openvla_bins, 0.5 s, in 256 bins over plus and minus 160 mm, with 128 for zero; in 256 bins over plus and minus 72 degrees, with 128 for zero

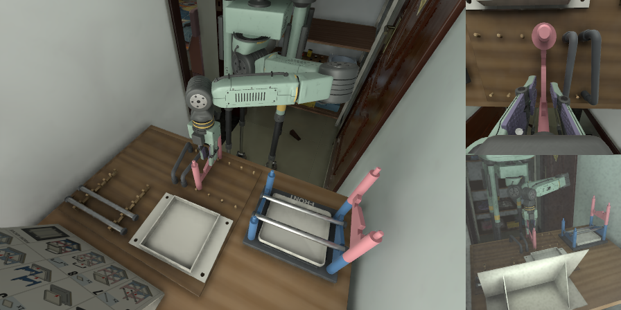R -85 4 727, 0 66 75, -91 -32 28, 25. Base. Camera 643, 0 -66 -75

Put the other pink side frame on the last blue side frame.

127 142 143 128 128 128 54 128 128 128
